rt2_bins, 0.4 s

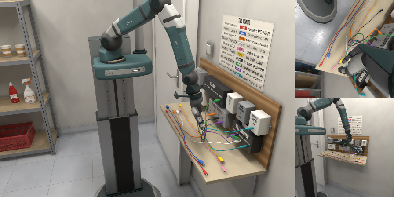R 446 351 1059, 75 3 -66, -62 36 -70, 6, tips 15 31 125, 16 62 125, 6 44 75. Base. Camera 1355 -109 1664, -89 20 -41, 23 97 -3

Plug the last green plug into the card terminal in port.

0 108 198 125 135 132 136 238 128 128 128 128 128 128 128 128 128 128 128 128
